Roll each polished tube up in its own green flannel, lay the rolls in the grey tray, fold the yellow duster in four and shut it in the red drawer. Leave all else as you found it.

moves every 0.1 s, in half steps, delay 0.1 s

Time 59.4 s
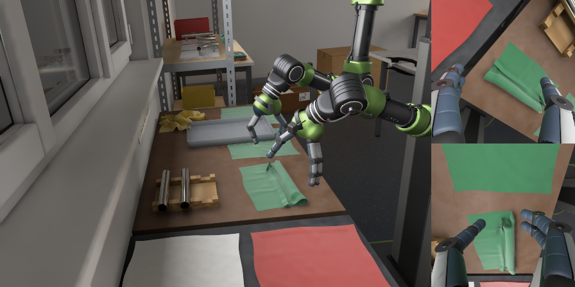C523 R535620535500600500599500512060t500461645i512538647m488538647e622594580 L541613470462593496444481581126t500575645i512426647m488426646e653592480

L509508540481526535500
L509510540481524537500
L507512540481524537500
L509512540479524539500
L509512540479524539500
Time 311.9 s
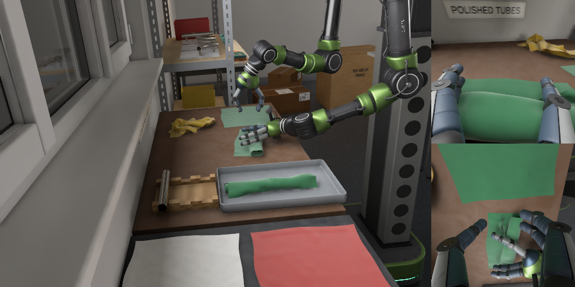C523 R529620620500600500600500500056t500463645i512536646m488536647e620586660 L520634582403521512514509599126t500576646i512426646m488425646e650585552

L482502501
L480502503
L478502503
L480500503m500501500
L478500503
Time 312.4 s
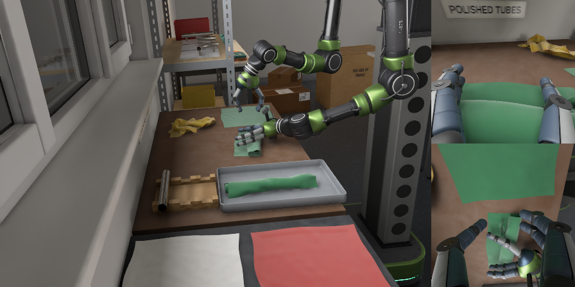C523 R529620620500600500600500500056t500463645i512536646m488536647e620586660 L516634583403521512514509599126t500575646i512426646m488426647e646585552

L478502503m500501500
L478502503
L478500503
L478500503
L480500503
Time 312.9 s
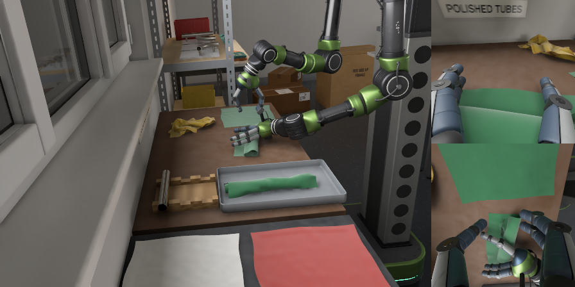C523 R529620620500600500600500500056t500463645i512536646m488536647e620586660 L511634583403521512514509599126t500575646i512426646m488427647e642586553

L486500502
hold
Lm500499499
hold
hold
L502496500m500499500
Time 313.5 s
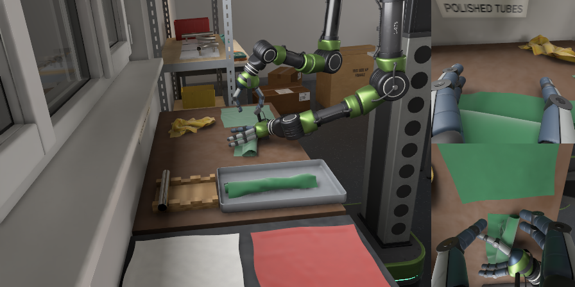C523 R530620620500600500600500500056t500463645i512536646m488536647e620586660 L509635583403521512514509599126t500575646i512426646m488426646e640586553

L502494500
L502490500
L502486500
L504480500
L508478500m500501500
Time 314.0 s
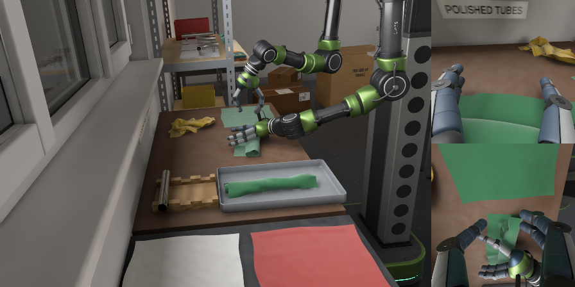C523 R529620620500600500600500500056t500463645i512536646m488536647e620586660 L510633583403521512514509599126t500575646i512426646m488425646e641586553

L518478499
L528480497
L542484495
L552484496
L556486494
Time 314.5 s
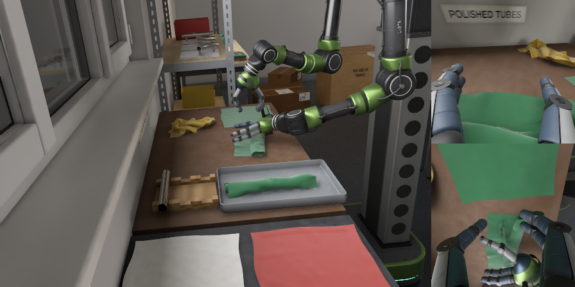C523 R529620620500600500600500500056t500463645i512536646m488536647e620586660 L515629583403521512514509599126t500575646i512426646m488426646e647585552

L554488494
L544492495
L532494497
L520496499
hold
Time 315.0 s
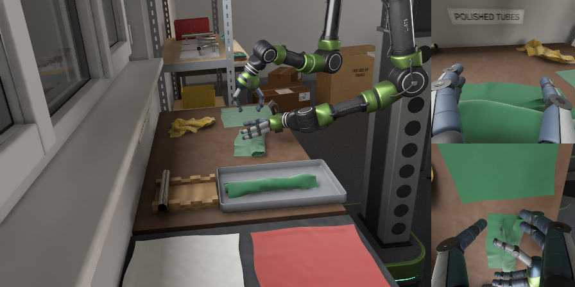C523 R529620620500600500600500500056t500463645i512536646m488536647e620586660 L523628582403521512514509599126t500575646i512426646m488426646e655583552

hold
L502498500
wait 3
L506498500500502502500
L512500498500504502500
L524500497500506500500
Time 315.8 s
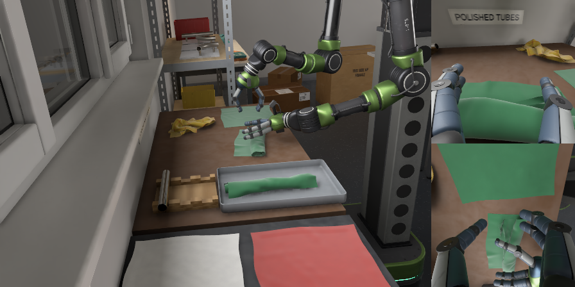C523 R529620620500600500600500500056t500463645i512536646m488536647e620586660 L524628582403520513515509598126t500575646i512426646m488426646e656583552

L534500497500508500500
L542500495500512500500
L546502496500512500500
L542506495500512500500
L534508497
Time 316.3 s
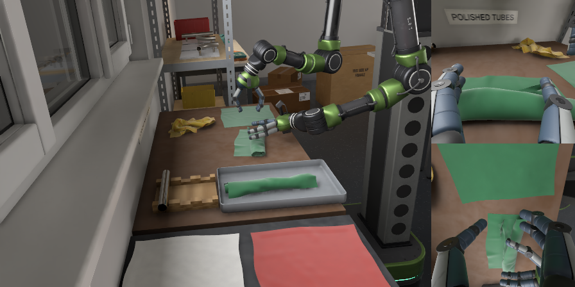C523 R530620620500600500600500500056t500463645i512536646m488536647e620586660 L531628581404521519522509597126t500575646i512426646m488426646e660582554

L522508499500506500500
L512508498
L506508500
L504506500
hold
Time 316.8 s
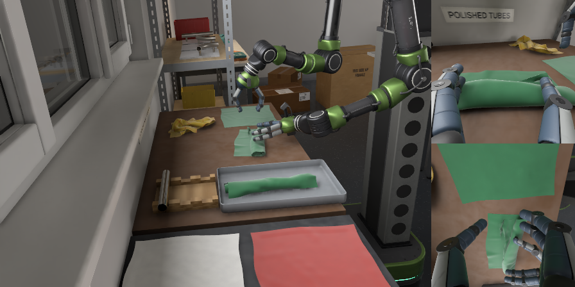C523 R529620620500600500600500500056t500463645i512536646m488536647e620586660 L534630581405521522524508597126t500575646i512426646m488426646e661582555

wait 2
L502500500
L502502500
L502504500
L502504500
L502504500
L502506500
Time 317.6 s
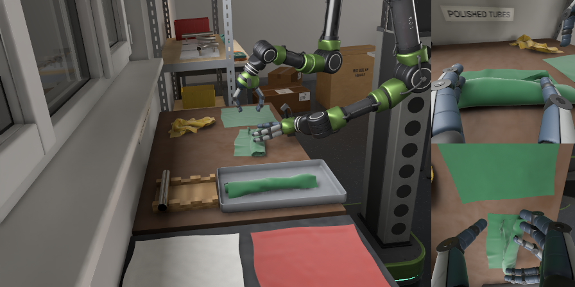C523 R529620620500600500600500500056t500463645i512536646m488536647e620586660 L534631581405521522524509597126t500575646i512426646m488426646e661582555

L502506500
L502506500
L502498500
hold
Lt500501500
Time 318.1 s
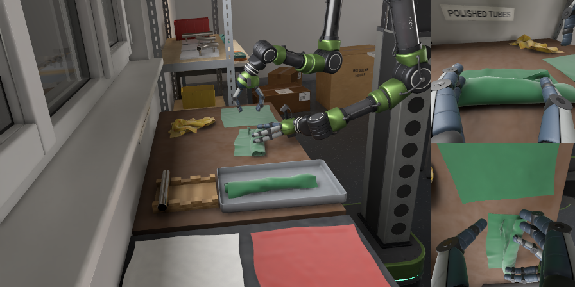C523 R530620620500600500600500500056t500463645i512536646m488536647e620586660 L534631581405520522524508597126t500575646i512426646m488426646e661582555

hold
hold
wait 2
L500500502
L492502504
L486502506
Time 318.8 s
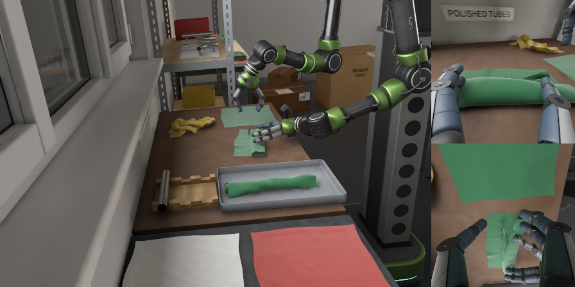C523 R529620620500600500600500500056t500463645i512536646m488536647e620586660 L534631581405521522524508597126t500576646i512426646m488426646e660582555

L480504505500498500500t500499499
L478504505
L478504505
L478502505
L478502505498498500500
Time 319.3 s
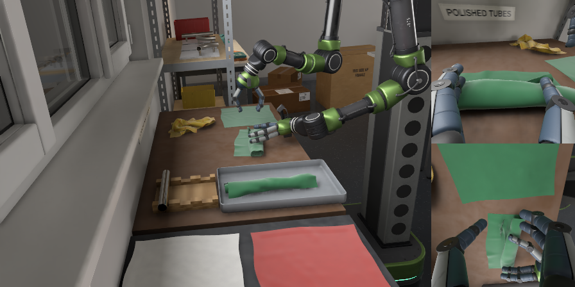C523 R529620620500600500600500500056t500463645i512536646m488536647e620586660 L529632582404521521523508597126t500575645i512426646m488426646e657583554

L478502505t500500501
L478502505
L478502505500498502500t500500501
L478502505
L478502505
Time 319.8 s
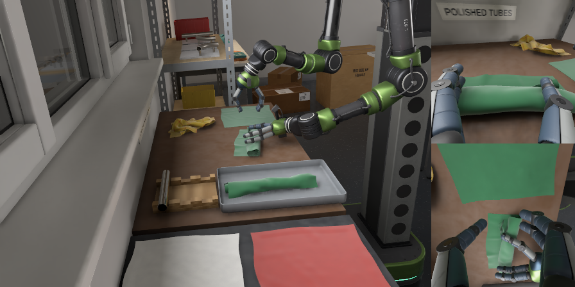C523 R530620620500600500600500500056t500463645i512536646m488536647e620586660 L525632583404520520522508597126t500575645i512426646m488426646e653584553

L478502505498498500500
L478502505
L478502505
L478500505500498500500
L476500505
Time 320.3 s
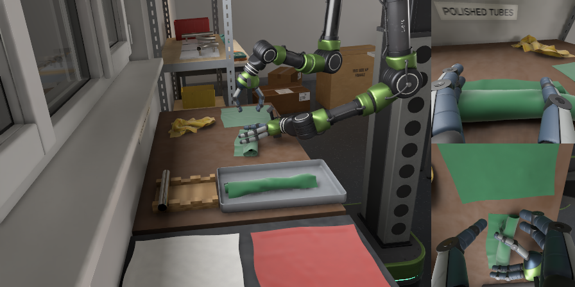C523 R529620620500600500600500500056t500463645i512536646m488536647e620586660 L520633584404521519521508597126t500575646i512426646m488426646e649585553

L476500505500498502500
L476500505
L478502505498498502500
L478502505
L478502505500496500500
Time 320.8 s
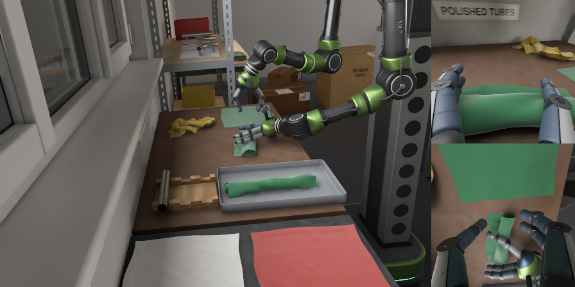C523 R529620620500600500600500500056t500463645i512536646m488536647e620586660 L515633584404520518520508598126t500575646i512426646m488426646e644586553

L478502505
L478502505
L476500503
L478500503498498500500
L476502505
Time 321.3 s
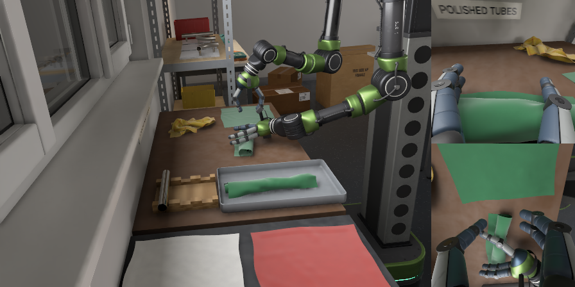C523 R529620620500600500600500500056t500463645i512536646m488536647e620586660 L511633585404521517519508598126t500575646i512426646m488426646e640586553

L478500505
L478500505500498502500
L478500505
L476502505
L476504503500498500500
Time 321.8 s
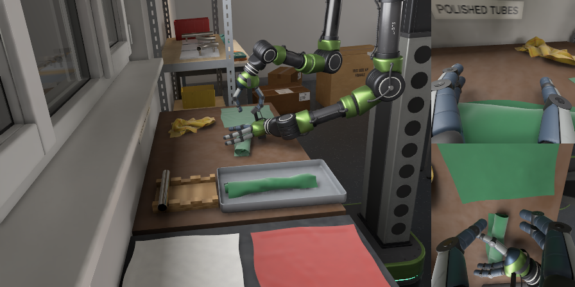C523 R529620620500600500600500500056t500463645i512536646m488536647e620586660 L506634586403520515517509598126t500575646i512426646m488426646e635586553

L478506503
L478506503
L478506503500498500500
L480506503
hold
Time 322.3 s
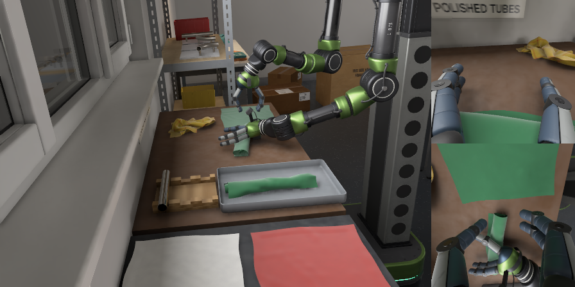C523 R530620620500600500600500500056t500463645i512536646m488536647e620586660 L501635587403521514516509598126t500575646i512426646m488426646e630586553

hold
Lm500500501
L502502500
hold
hold
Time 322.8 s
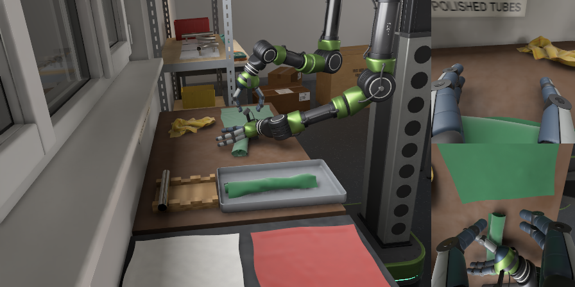C523 R530620620500600500600500500056t500463645i512536646m488536647e620586660 L500635587403521514516509598126t500575646i512426646m488425647e629586554

hold
L502498500500500502500
L502496500502500502500
L502492500
L502488500
L502482500m500500499
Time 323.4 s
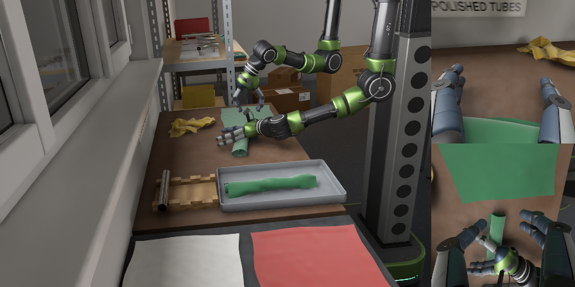C523 R529620620500600500600500500056t500463645i512536646m488536647e620586660 L500635587403521514516509598126t500575646i512426646m488426647e630586554

L504478500
L508476500
L516478499
L528480497500502502500
L540482493
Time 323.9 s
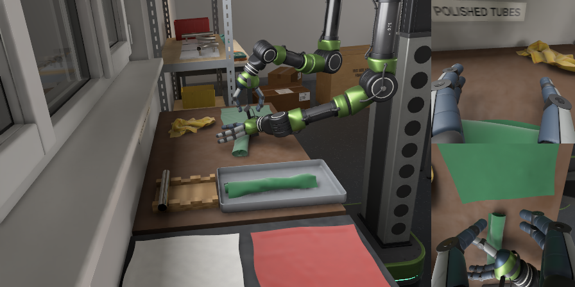C523 R529620620500600500600500500056t500463645i512536646m488536647e620586660 L501631587403521514516509598126t500575646i512426646m488426646e633586553

L552484492500504502500
L562488492502506502500
L564490492
L558492492502504500500
L546492494500504500500
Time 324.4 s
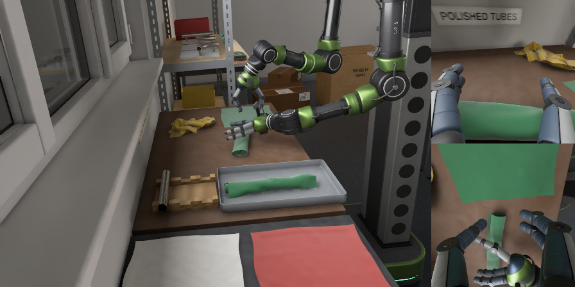C523 R530620620500600500600500500056t500463645i512536646m488536647e620586660 L511628585403520517519508598126t500575646i512426646m488426646e643586553

L534494495
hold
L512498498
hold
hold
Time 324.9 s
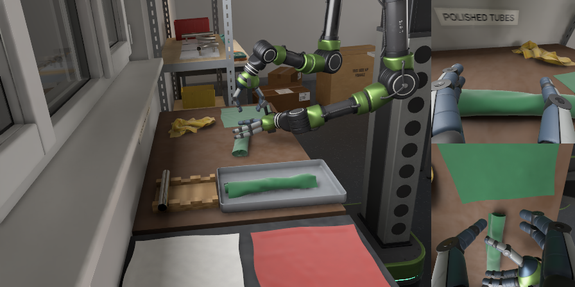C523 R529620620500600500600500500056t500463645i512536646m488536647e620586660 L516628585404520518520508598126t500575646i512426646m488426646e647585552

L502498500
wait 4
L502500502
L500504502500502500500
L500506502
L500506500
L500508500500502500500
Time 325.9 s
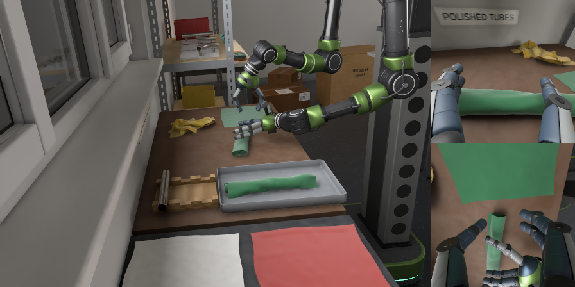C523 R529620620500600500600500500056t500463645i512536646m488536647e620586660 L516628585404520519521508597126t500575646i512426646m488426646e647585553

L500506500
L500506500500502500500
L500506502498502500500
hold
hold
